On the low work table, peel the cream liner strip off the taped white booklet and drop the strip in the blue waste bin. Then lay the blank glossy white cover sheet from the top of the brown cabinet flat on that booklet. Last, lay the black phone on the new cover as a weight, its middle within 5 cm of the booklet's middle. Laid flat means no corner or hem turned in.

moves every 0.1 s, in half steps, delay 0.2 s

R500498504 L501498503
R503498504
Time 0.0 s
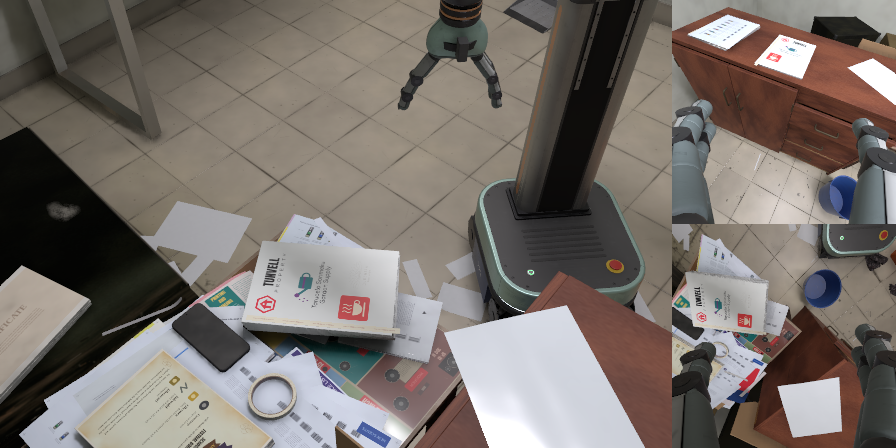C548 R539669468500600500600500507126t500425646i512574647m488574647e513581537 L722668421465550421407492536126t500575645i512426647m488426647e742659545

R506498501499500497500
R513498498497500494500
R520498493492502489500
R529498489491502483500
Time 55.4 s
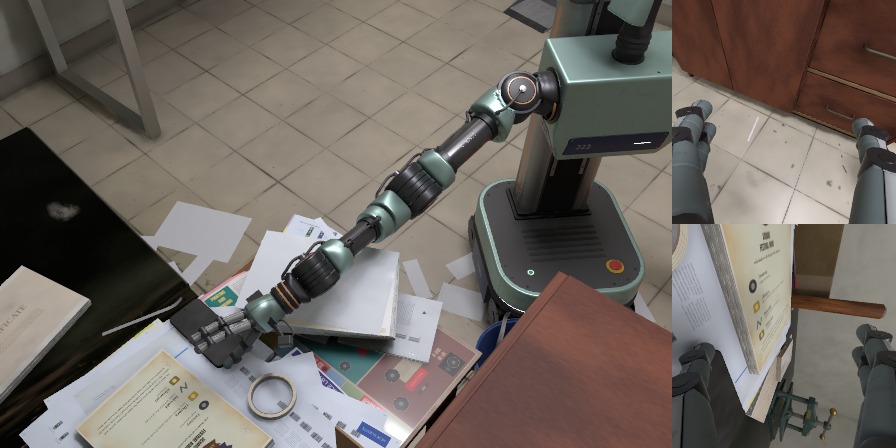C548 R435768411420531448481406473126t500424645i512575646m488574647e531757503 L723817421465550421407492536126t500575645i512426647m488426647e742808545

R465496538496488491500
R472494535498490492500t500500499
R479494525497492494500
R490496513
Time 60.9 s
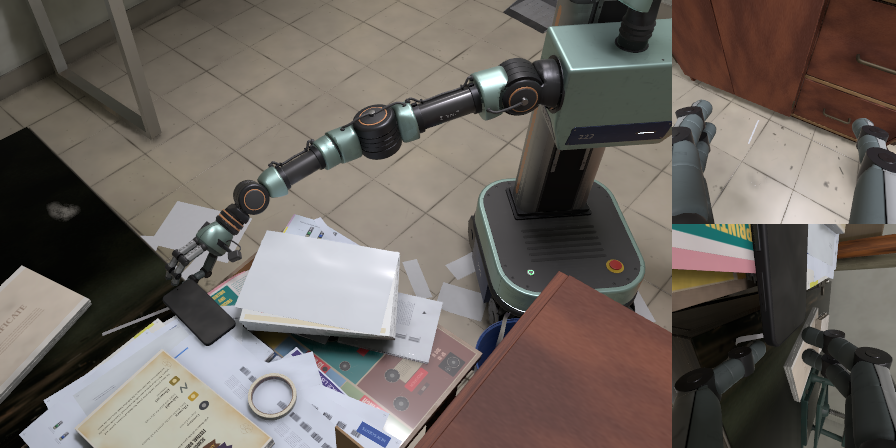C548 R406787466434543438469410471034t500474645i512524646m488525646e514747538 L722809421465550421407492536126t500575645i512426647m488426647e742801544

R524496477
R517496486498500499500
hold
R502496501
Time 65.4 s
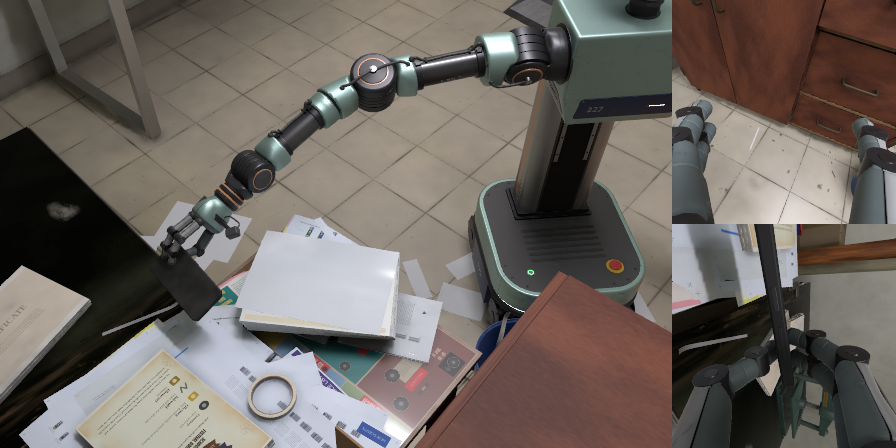C548 R409758461432541439470409473003t500490643i512509646m488511646e512715542 L722787421465550421407492535126t500575645i512426647m488426647e743780544

R503450502e500456500 L502454501e498456499
R503450502e500458500 L502456501e498456499
R505450503e500456500 L501454503e498456499
R504450505e500456500 L501454503e498456499
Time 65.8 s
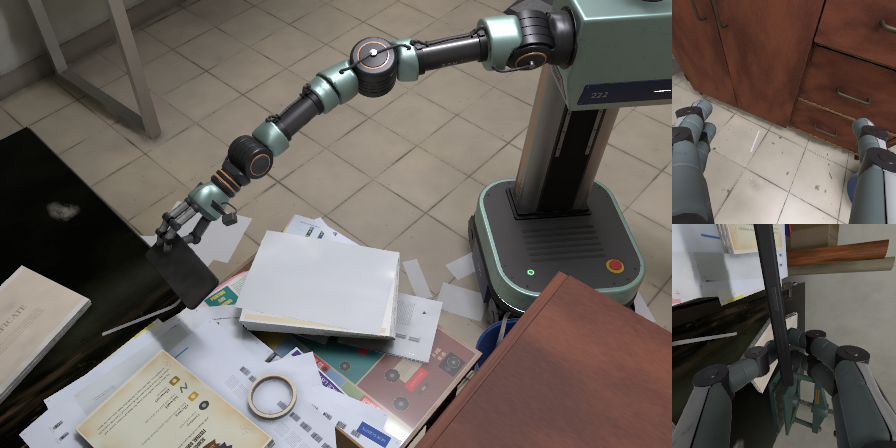C548 R409748461432540439470409473003t500490643i512509646m488511646e512705542 L722777421465550421407492536126t500575645i512426647m488426647e743771544

R503448504e500456500 L502452501e498456499
R503450504e500458500 L502454501e498456499
R505452503e500458500 L502454501e498456499
R505456503t500525487i500475485m500473485e501464503 L501458503e497456501
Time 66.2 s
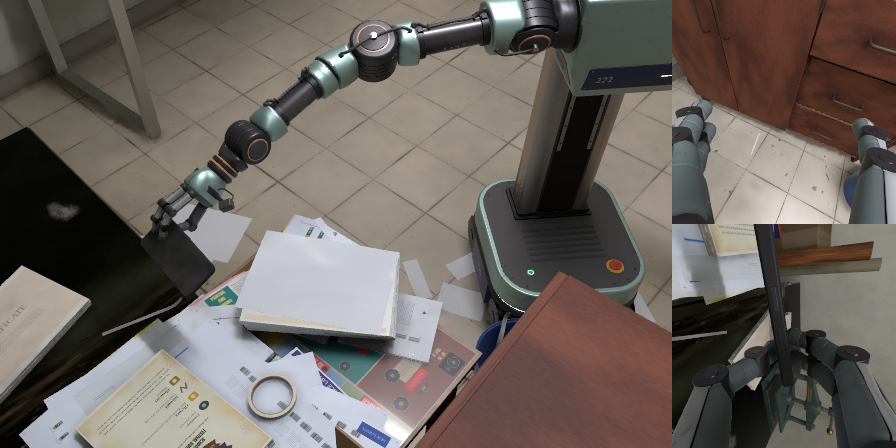C548 R409738461432540439470409473003t500490643i512509646m488511646e512696542 L722767421465550421407492536126t500575645i512426647m488426647e743761544

R503464502e501478503 L501468503e495460502
R503476504e502492501 L501482503e497476501
L502490501
hold
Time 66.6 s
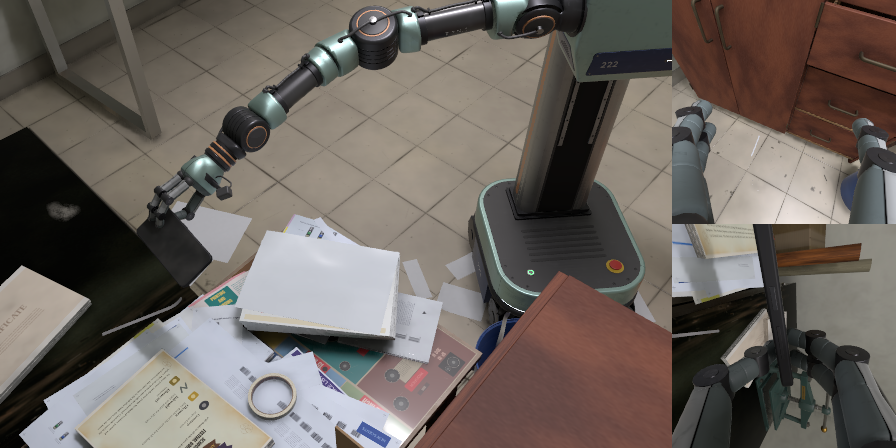C548 R409731461432541439470409473003t500489644i512508646m488510646e512688542 L722760421465550421407492536126t500575645i512426647m488426647e742752545

hold
hold
hold
R510500494498502499500
R515506485499504497500
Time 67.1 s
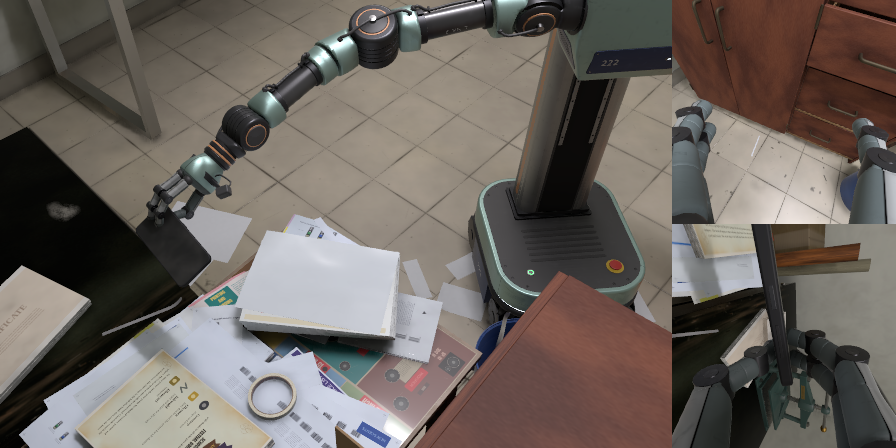C548 R409730461432541439470409473003t500489644i512508645m488510646e512688542 L722759421465550421407492536126t500575645i512426647m488426647e742750545

R517508482499506497500
R516506484498506499500
R519508483498506499500
R524510481498508499500
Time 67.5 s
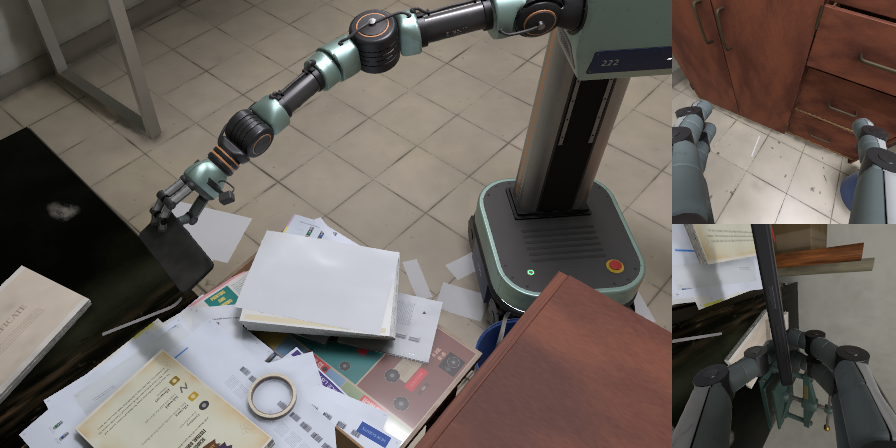C548 R411732458431541441468409473003t500489644i512508645m488510646e512691542 L722759421465550421407492536126t500575645i512426647m488426647e742750545

R528512483498510499500
R528512483497510501500
R529512482495510502500
R531512481495512502500
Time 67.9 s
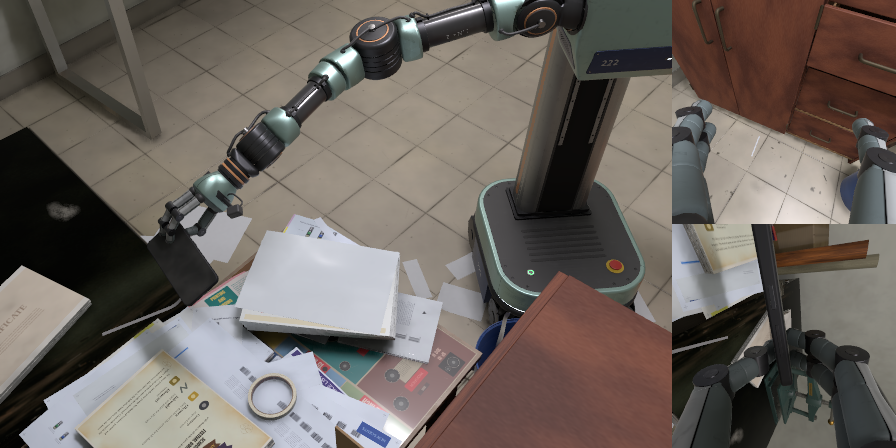C548 R415735454428542445466409476003t500489644i512508645m488510646e513694541 L722759421465550421407492536126t500575645i512426647m488426647e742750545

R541512488497514501500
R553514495496518503500
R562514500495522504500
R573516509493524505500
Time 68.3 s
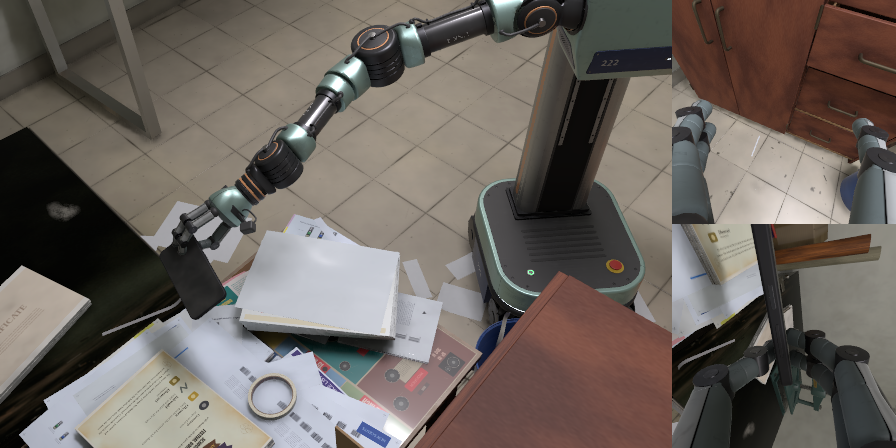C548 R422739450423540450465408481003t500489644i512508645m488510646e514698541 L722759421465550421407492536126t500575645i512426647m488426647e742750545

R588518519493528505500
R598518529493528505500
R600518537495528504500
R595518543495524504500
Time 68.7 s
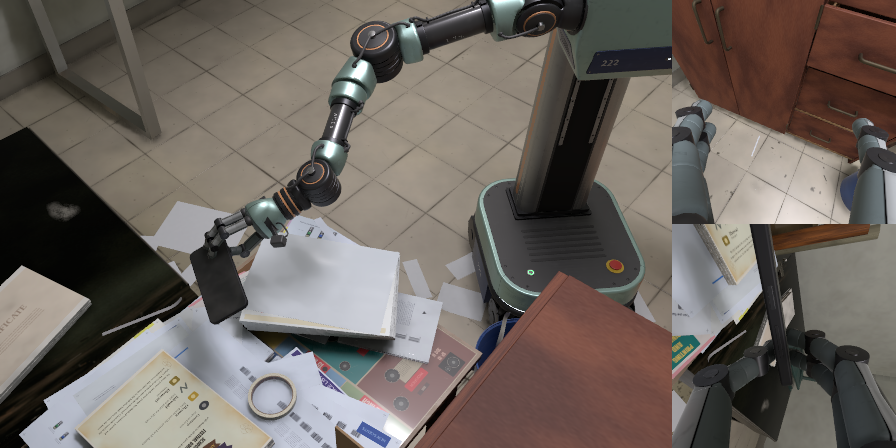C548 R436743452414535463466406490003t500489644i512508645m488510646e514698544 L722759421465550421407492536126t500575645i512426647m488426647e742750545

R594520550496522503500
R587518553496520503500
R588520556496520503500
R586524559498518503500
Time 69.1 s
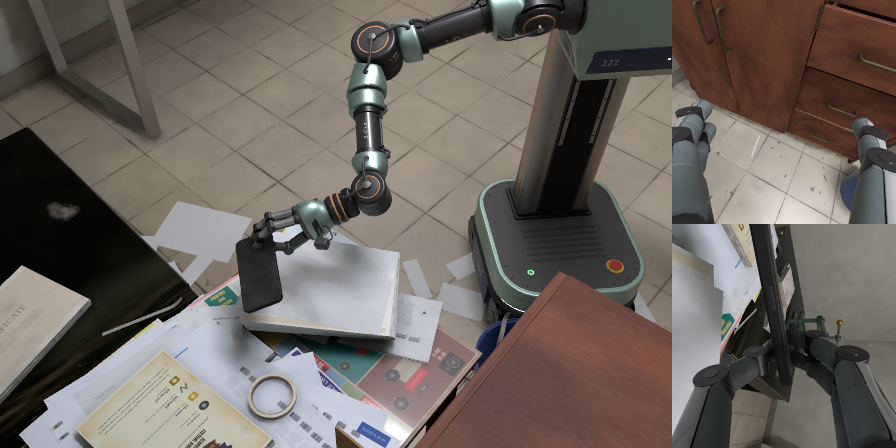C548 R457748460407531478468405499003t500489644i512508645m488510646e514700547 L722759421465550421407492536126t500575645i512426647m488426647e742750545

R582528562498516503500t500525487m500473484
R580530563496514503500
R575534562497512501500
R565540559499510502500
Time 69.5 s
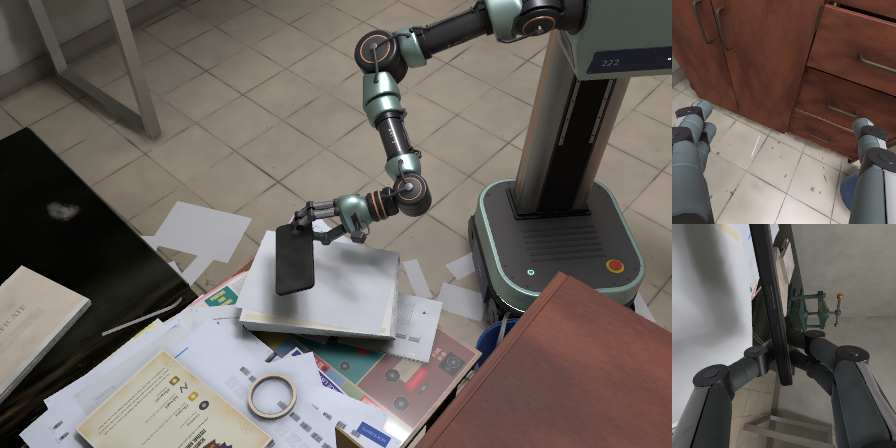C548 R475753473405528490471404505003t500489644i512508645m488510646e517709552 L722759421465550421407492536126t500575645i512426647m488426647e742750545

R551540549499506502500
R531540531498504499500
R515544515
R505542503
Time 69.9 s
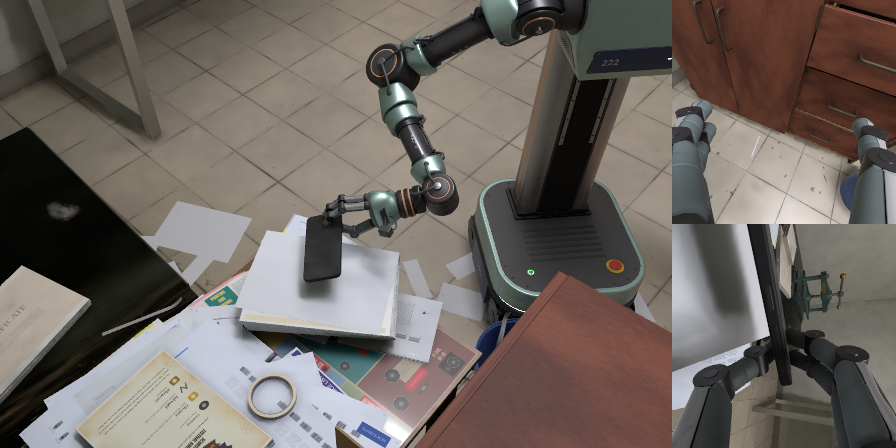C548 R489761485404527496473404508003t500488645i512508645m488510646e524722560 L722759421465550421407492536126t500575645i512426647m488426647e742750545

R502532501499500502500
R502524501
R501524503t500524487i500477486m500475485
R502518501500500500500t500512495i500489495m500488494
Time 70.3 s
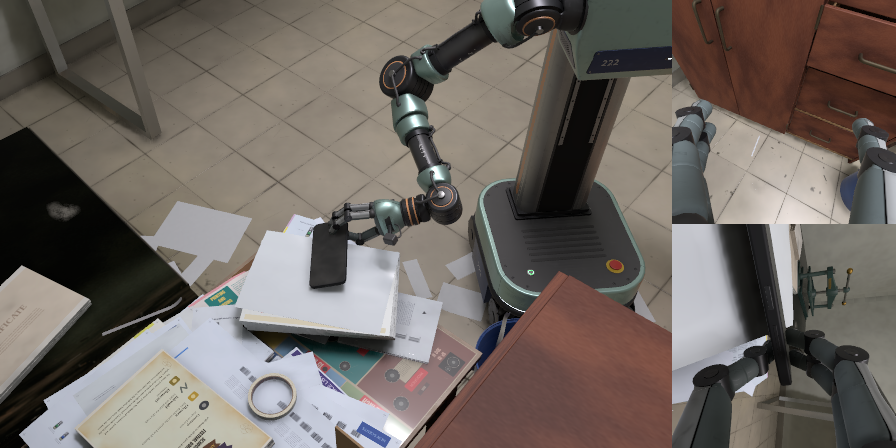C548 R490770486404528497472404508003t500488645i512507645m488510646e532732563 L722759421465550421407492536126t500575645i512426647m488426647e742750545

Rt500501500i500501501m500501501
Rt500500499i500503501m500503501
Rt500499499i500504501m500504501
Rt500498499i500504500m500504500
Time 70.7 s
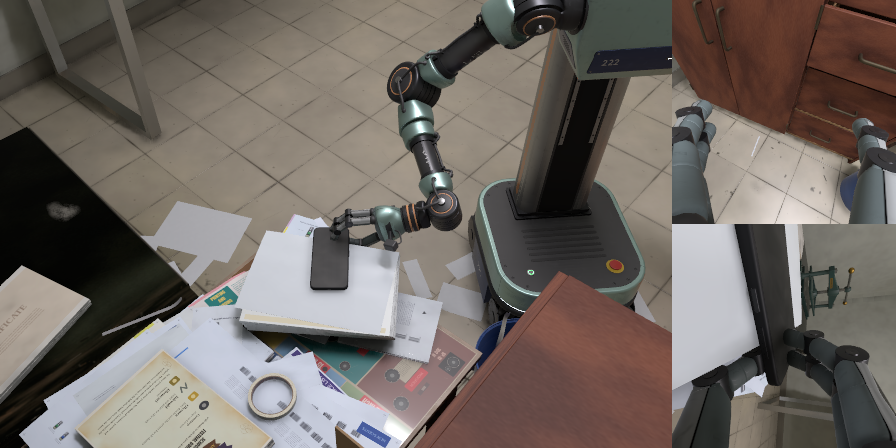C548 R491774486404527497473404508005t500486646i512507645m488509645e536736563 L723759421465550421407492536126t500575645i512426647m488426647e742750545

R499498502t500493499i500510500m500509500
Rt500492500i500510501
Rt500495500
hold
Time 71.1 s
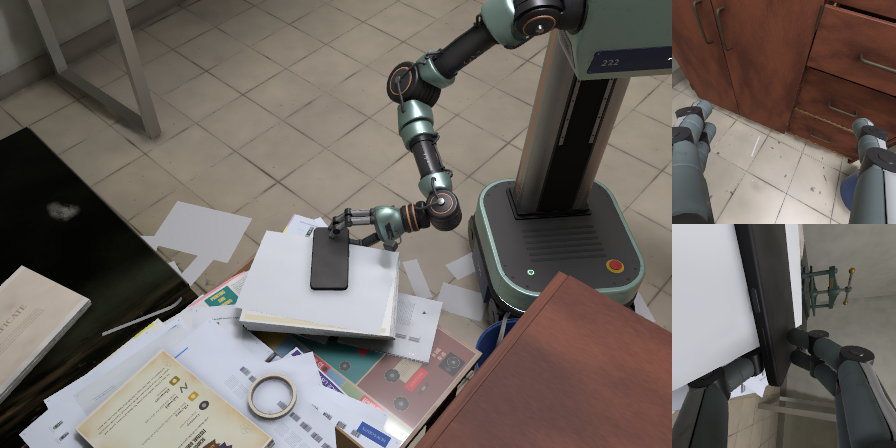C548 R490774486404527497473404508013t500483645i512512645m488514646e535735563 L722759421465550421407492536126t500575645i512426647m488426647e742750544

hold
Ri500501500
Ri500501500
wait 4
R499498502
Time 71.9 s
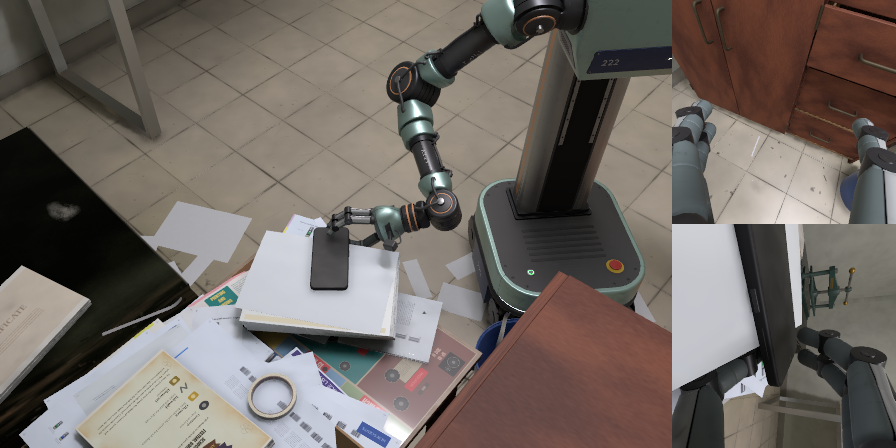C548 R490774486404527497473404508026t500477645i512521646m488520646e535735563 L722759421465550421407492536126t500575645i512426647m488426647e742750545

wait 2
R500498504
R501498523
R502496542
R497490546502498497500
R491484541506498494500
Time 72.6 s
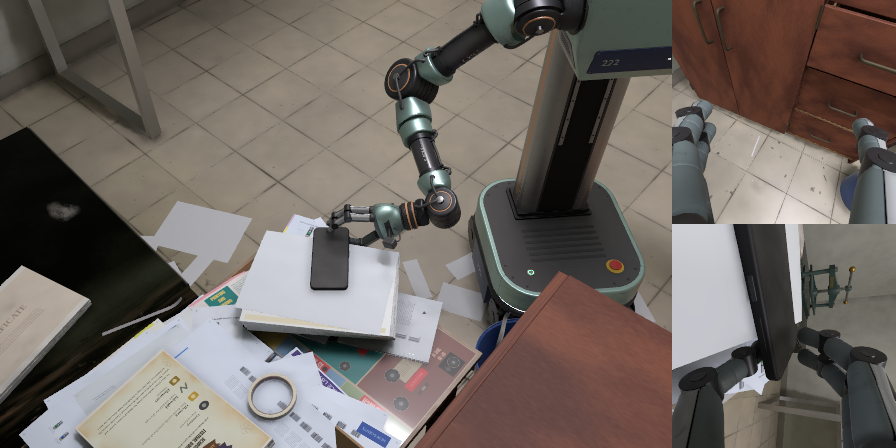C548 R490774489404527497473404508026t500477645i512521646m488520646e534734564 L722759421465550421407492536126t500575645i512426647m488426647e742750545

R484478528510498490500
R481474514512498486500
R483476497510498487500
R491484483507498492500
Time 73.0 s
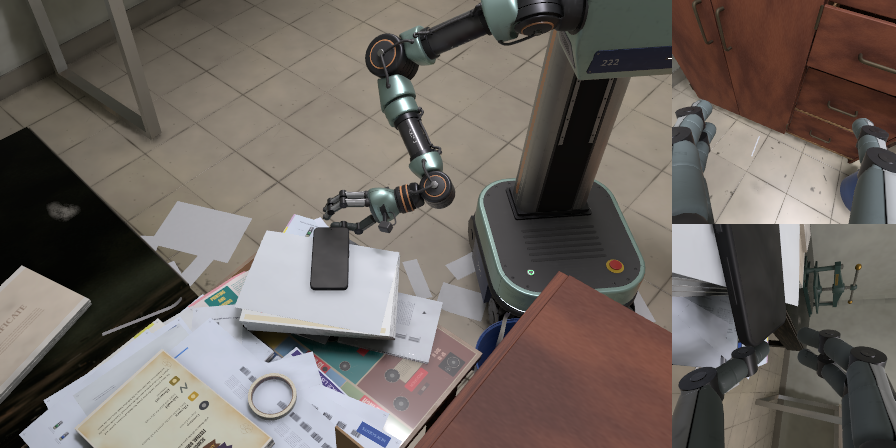C548 R488771496406533496467406503026t500477645i512521646m488520646e523719567 L722759421465550421407492536126t500575645i512426647m488426647e742750545

R495492472
R498496467
R499496465
R499496465500500500500
